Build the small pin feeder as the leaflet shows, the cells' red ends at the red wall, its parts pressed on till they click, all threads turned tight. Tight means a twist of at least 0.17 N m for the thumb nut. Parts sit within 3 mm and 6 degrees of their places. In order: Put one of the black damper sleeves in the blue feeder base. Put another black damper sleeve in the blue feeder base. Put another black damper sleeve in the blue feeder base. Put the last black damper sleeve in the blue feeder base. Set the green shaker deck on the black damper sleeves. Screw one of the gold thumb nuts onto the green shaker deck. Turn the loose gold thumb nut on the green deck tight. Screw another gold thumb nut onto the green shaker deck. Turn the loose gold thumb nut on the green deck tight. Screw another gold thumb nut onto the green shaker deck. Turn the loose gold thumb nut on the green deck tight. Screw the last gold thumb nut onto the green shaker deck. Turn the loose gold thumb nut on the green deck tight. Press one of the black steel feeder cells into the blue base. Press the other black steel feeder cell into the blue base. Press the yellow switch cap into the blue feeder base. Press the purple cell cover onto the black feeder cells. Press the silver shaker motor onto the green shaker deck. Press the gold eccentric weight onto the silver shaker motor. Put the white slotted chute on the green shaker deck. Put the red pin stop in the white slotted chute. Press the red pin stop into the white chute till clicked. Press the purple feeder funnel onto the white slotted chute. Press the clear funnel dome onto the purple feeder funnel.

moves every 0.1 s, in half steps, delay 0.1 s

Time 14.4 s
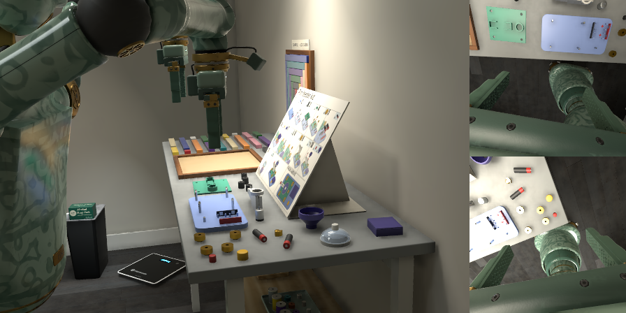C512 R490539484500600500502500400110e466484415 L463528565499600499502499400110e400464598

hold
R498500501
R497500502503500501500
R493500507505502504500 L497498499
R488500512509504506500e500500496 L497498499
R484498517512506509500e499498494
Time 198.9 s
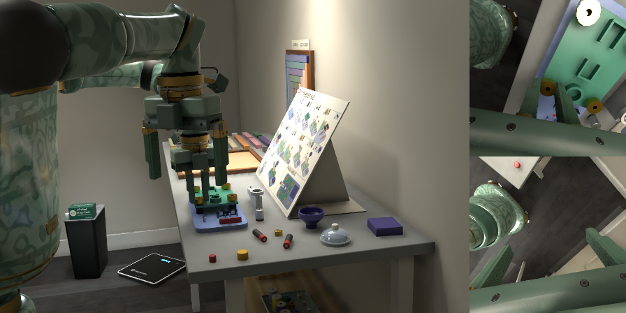C512 R481545441500600500590500456110e452492375 L474586538500600500593500538022e440512601

L498502504501498502506
hold
hold
L499500498500498500500
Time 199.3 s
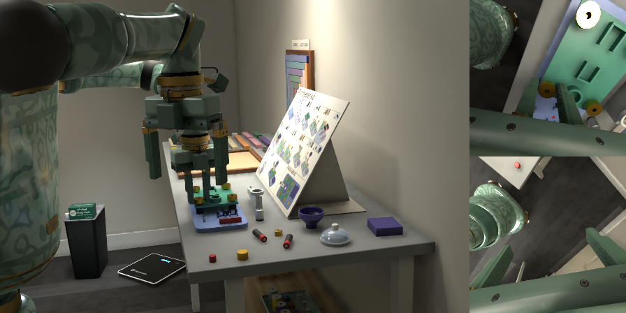C512 R481545441500600500590500456110e452492375 L473586539499600500592501538028e440512601

L499500498500488500500
L499498498500470500500
L500498500499434498500
L500498500501400497500
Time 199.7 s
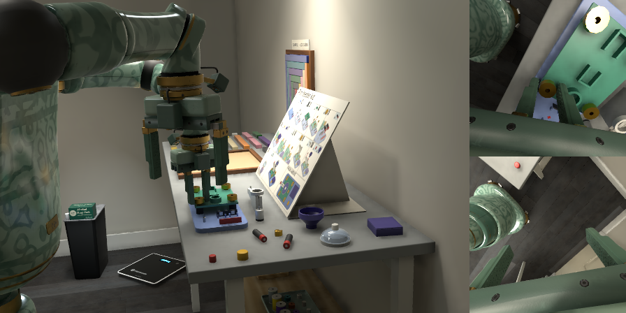C512 R481545441500600500590500456110e452492375 L473587539499600500579501561028e440512601

L499498498500384500500
L499500498500382500500e504484500
L500500500500382500500
L500498500499382498500
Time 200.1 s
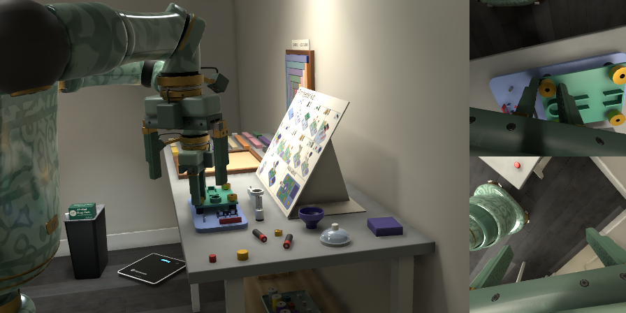C512 R481545441500600500590500456110e452492375 L473587538500600500503500600028e441509600

L498498501499382498500
L498500501500380500500
L500498500500380500500e505484497
L500498500500382500500
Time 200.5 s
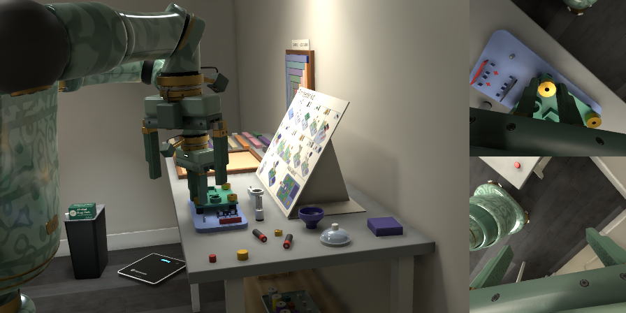C512 R481545441500600500590500456110e452492375 L473586539500600500423500564028e442507600

L499498498499382498500
L499500498499382498500
L499500498498382501500
L500498500498382501500e506482494
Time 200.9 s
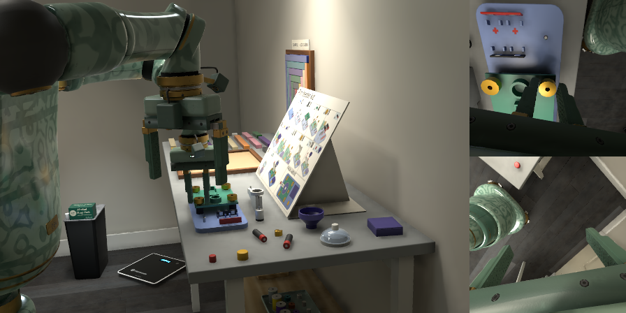C512 R481545441500600500590500456110e452492375 L473586538500600500402500481028e443505599

L500498500500382500500
L500498500500382500500
L498498501500380500500
L498498501499380498500
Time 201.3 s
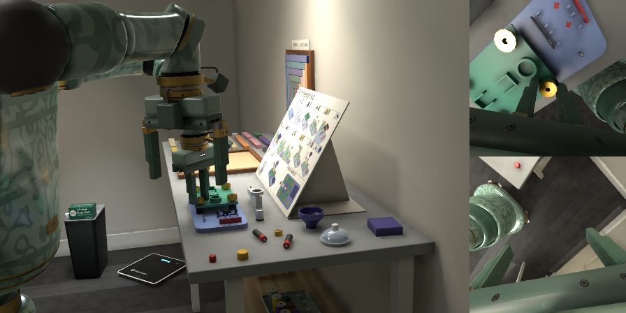C512 R481545441500600500590500456110e452492375 L474586539500600500454500411028e444501598

L499500498499382498500
L499500498500382500500
L499498498498382501500
L500498500497382499500e505480492
